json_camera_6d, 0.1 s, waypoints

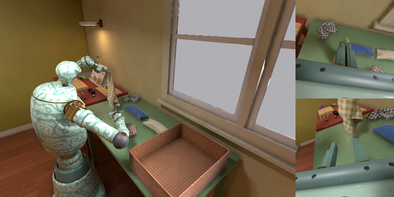R -288 103 1342, -38 -23 90, 92 -16 35, 36. L -359 -233 1427, 63 33 70, 61 35 -71, 2. Base. Camera 819, 0 -90 -43
{"right": {"position": [-0.288, 0.103, 1.342], "rotation": [-0.067, -0.960, -0.271, 0.922, -0.163, 0.350], "gripper": 0.036}, "left": {"position": [-0.359, -0.233, 1.427], "rotation": [0.480, -0.877, -0.027, 0.605, 0.354, -0.713], "gripper": 0.002}, "base": [0.000, 0.000, 0.000]}

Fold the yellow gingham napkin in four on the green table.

{"right": {"position": [-0.287, 0.103, 1.342], "rotation": [-0.070, -0.961, -0.269, 0.921, -0.165, 0.352], "gripper": 0.036}, "left": {"position": [-0.358, -0.237, 1.421], "rotation": [0.473, -0.880, -0.027, 0.610, 0.349, -0.711], "gripper": 0.000}, "base": [0.000, 0.000, 0.000]}
